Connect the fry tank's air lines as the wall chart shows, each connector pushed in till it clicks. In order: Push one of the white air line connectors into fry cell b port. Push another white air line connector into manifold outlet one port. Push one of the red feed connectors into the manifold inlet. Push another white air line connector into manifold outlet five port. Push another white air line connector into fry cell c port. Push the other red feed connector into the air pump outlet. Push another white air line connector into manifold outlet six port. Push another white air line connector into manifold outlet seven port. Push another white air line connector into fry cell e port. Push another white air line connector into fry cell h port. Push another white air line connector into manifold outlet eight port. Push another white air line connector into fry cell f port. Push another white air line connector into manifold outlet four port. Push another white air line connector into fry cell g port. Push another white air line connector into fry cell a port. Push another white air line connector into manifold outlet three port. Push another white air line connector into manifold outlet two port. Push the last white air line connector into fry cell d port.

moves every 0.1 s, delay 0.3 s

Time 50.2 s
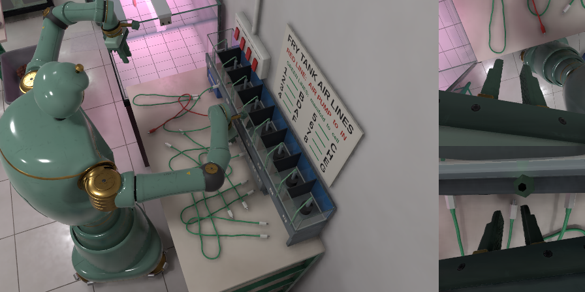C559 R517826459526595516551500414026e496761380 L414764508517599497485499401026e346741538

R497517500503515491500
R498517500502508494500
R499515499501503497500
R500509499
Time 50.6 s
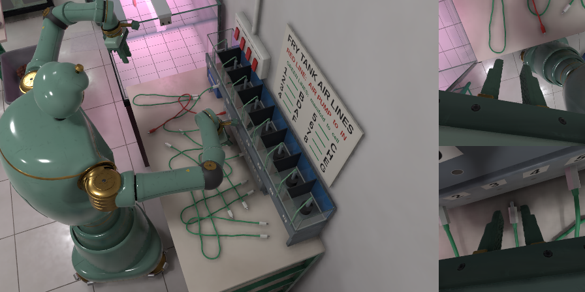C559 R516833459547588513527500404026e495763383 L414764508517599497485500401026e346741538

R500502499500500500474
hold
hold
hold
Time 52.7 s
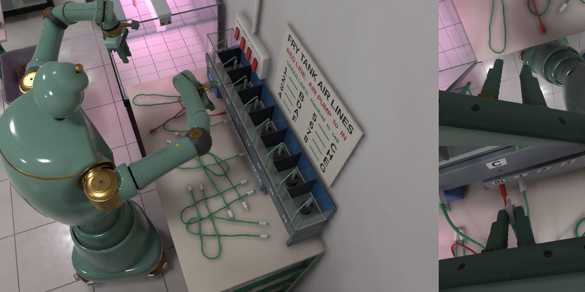C559 R499807486547587516533500405012e486750406 L414764508517599497485500401026e346741538

hold
hold
hold
hold
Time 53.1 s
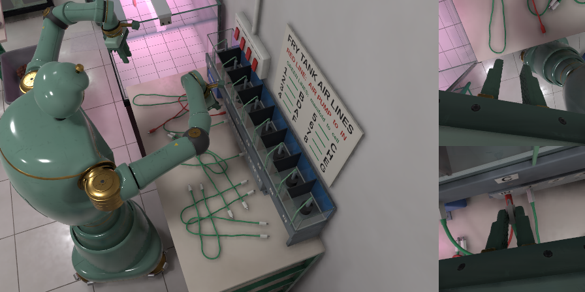C559 R504811489546587517534500406012e483755409 L414764508517599497485500401026e346741538

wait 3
R504498499
R507496499
R508496499501500499500
R509497500
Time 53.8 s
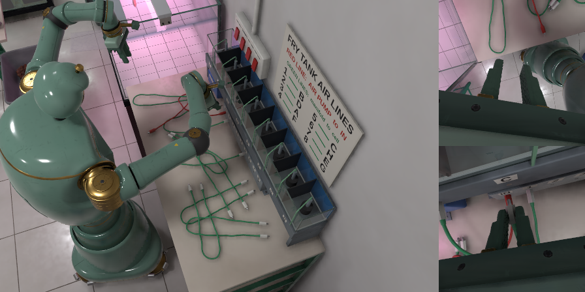C559 R504811489546587517534500406012e483755409 L414764508517598497485499401026e346741538

R508498501
R506499502
R506500502
R507499503
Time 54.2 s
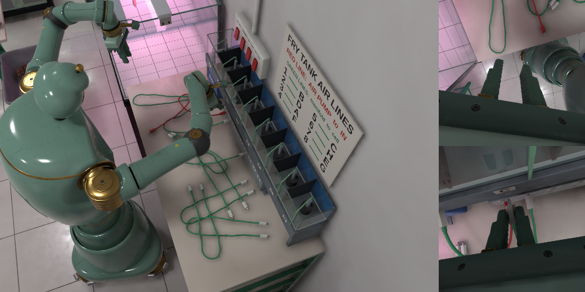C559 R508810489547587517534500406012e484755408 L414764508517598497485500401026e346741538

R508499503
R510499504
R510500504
R507499502
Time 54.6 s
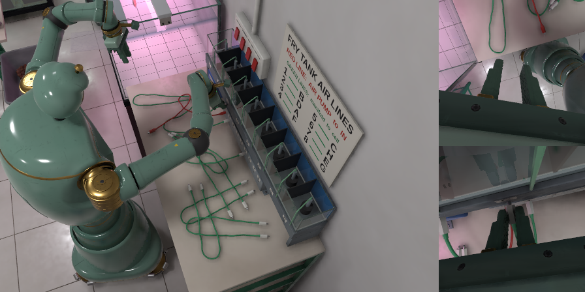C559 R510810490546587517534500406012e483755409 L414764508517598497485500401026e346741538

R503499501
R499499499
R498499499
hold
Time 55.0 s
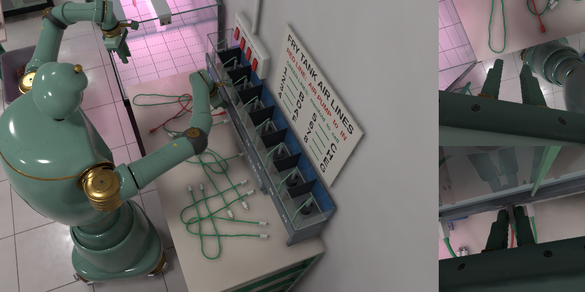C559 R511810490546587517534500406012e483756410 L414763507517598497485500401026e346741538

hold
R499499499500500500514 L503507493500507498500
R498497499 L508517485500514497500
R494489497 L512526477499522496500
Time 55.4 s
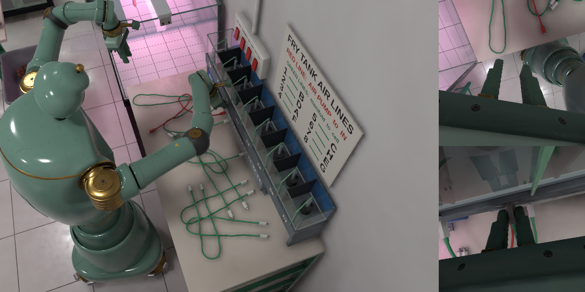C559 R511810490547586517534501406012e483756409 L414764508517599497485499401026e346741538

R489480494500499501500 L514532471498528495500
R485476484500497503500 L515535468497530494500
R484476472500495505500e518481471 L516536468497531494500e522546494
R484480461500493507500 L516536467496531495500
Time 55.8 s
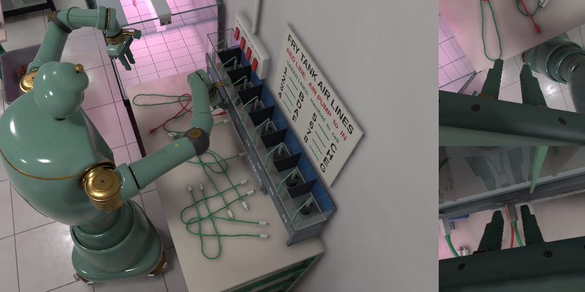C559 R510808490547586517534501406026e484754409 L418771502520598492465500406026e350747538

R484484453500492509500 L515536467495531495500
R484486450499491511500 L515536469495532496500
R484486450498490511500 L514536471495532497500
R484486450498489511500 L512533475495531498500e521538478
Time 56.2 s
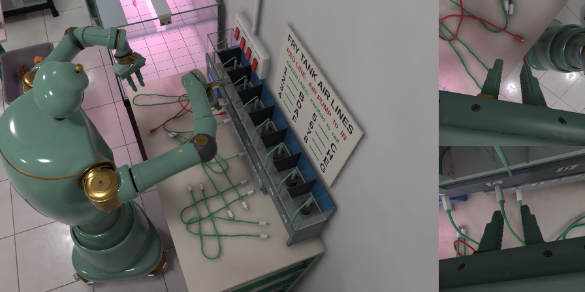C559 R504799481542588521539503408026e491747396 L423785489521596479430500429026e359767536

R483486449498489511500 L509530481495531498500e520532478
R483486449498489511500 L507527486495532499500e518523481
R483486449497489510500 L505525491496532500500e518514484
R483485449497489510500 L503522495497532500500
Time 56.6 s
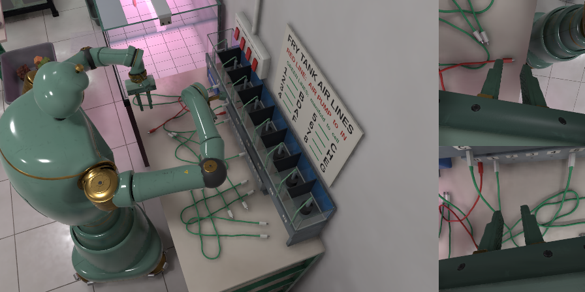C559 R495793457522594526553510416026e497745373 L430803474509592461403499476026e369785527

R482486449496488511500 L501521498498532500500e517497494
R482486449496488511500 L500519502498532500500e517487500
R483486450496489510500 L499517506498532501500e518482501
R485488456496490508500 L499515507499531501500e519480500
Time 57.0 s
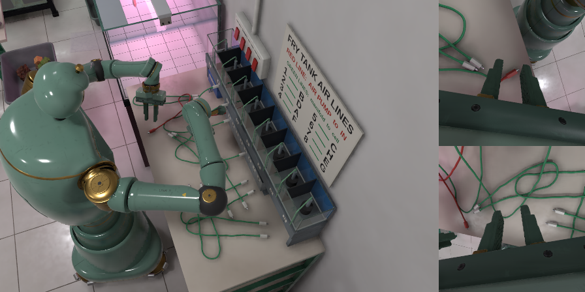C559 R487787435503597526564517425026e496743351 L433814470488588455403500526026e377792520

R488490465496491507500 L499514508499530501500e519480499
R492493476496494505500 L498512507499525501500e516484498
R495496485497496504500 L499509506500518500500e511490498
R497498492 L499504503500510500500e506495499
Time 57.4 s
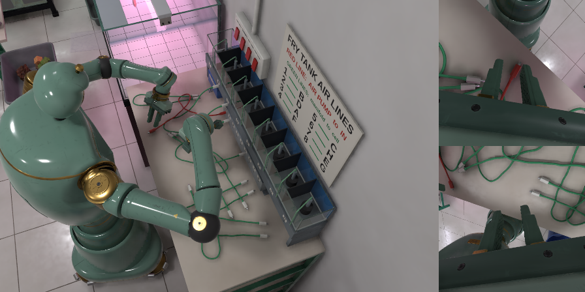C559 R480781414486597521573524436026e491743333 L433822472465586463427500568026e385785519

Le502498500
R499500499 L500500500
hold
L499501500
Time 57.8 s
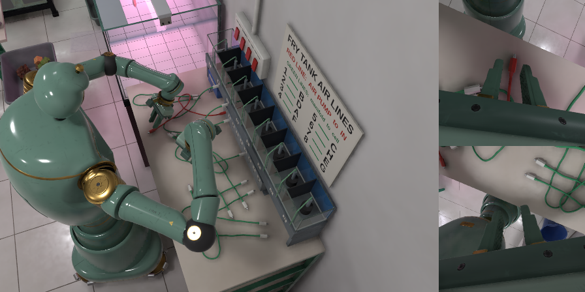C559 R477779407479596516576527440026e489743328 L432826474455585474450500586026e390780518

L496508499501499498500
L493516500503499496500
L493520501503499496500
L495520500502499497500
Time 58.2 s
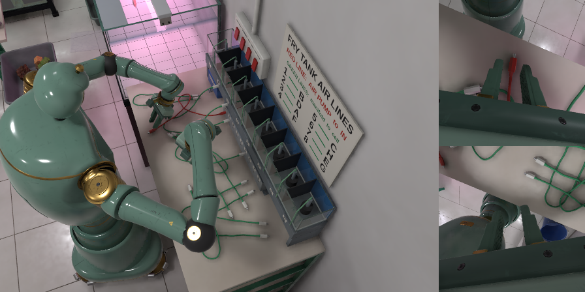C559 R477779407479596516576526440026e489743328 L432827475456586474450500586026e390780518

L497519500
L499515500500500499500
L499508500
hold
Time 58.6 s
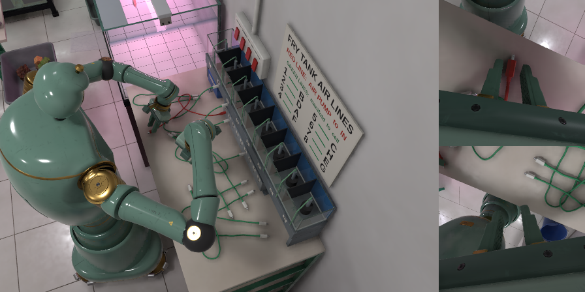C559 R477779407479596516576526440026e489743328 L429836475460589476449500586026e386787518

hold
L500500499500500500474
hold
hold
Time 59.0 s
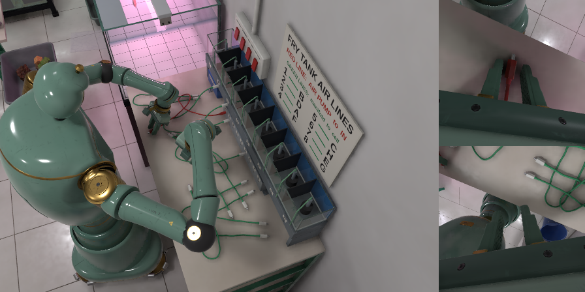C559 R477779407479596516576526440026e489743328 L429839475461589476448500586026e384790517

hold
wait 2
L499486500
L500471500
L501462500500498500500
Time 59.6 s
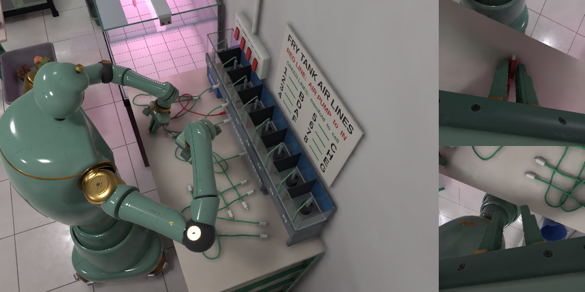C559 R477779407479596516576526440026e489743328 L429839475461589476448500586012e384790517

L502460500500494500500
L506466500499483501500
L511475500498472502500e494490508
L514486500498468501500e489500506
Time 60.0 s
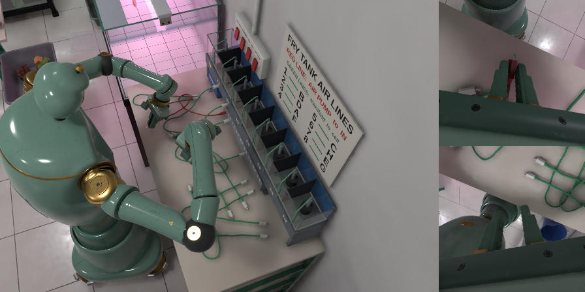C559 R477779407479596516576526440026e489743328 L430827475462589476446500584012e386782520

L514495500499467501500e486505505
L514498501499466500500
L515499502499466500500
L514499502498466500500
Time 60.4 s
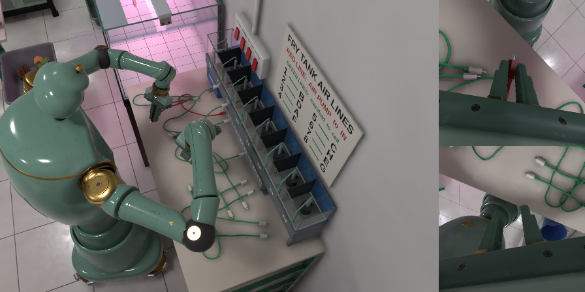C559 R477779407479596516576526440026e489743328 L434818475471588462420500561012e384777524

L515498502498466499500
L515498501498467499500
L514498502498467499500
L514499503499466499500
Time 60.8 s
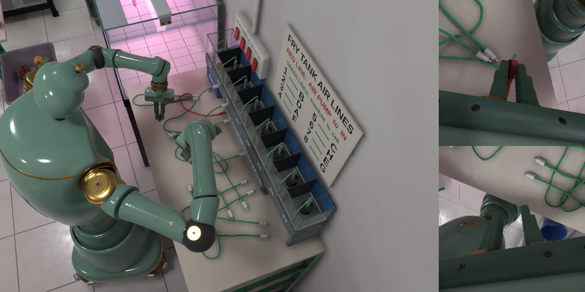C559 R477779407479596516576526440026e489743328 L442817475497587451400499506012e377779527

L514498503499466499500
L514498505499466499500
L514499508499467499500e493505500
L513500512499467499500
